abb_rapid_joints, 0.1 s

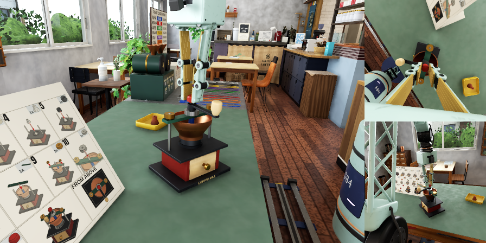R joints -4 19 126 0 35 -51, 593 42 235, 1 0 -100, 82 -57 0, 25. Torso joints 145. Camera 503 674 380, 17 -93 -34, -98 -19 2
MoveAbsJ [-4.2,19.0,125.8,0.0,34.7,-51.0], vmax, fine, tool0;
g_MoveTo 25.2;
Set_torso [144.6];

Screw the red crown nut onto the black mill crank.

MoveAbsJ [-3.9,19.1,126.1,0.5,34.8,-31.0], vmax, fine, tool0;
g_MoveTo 0.0;
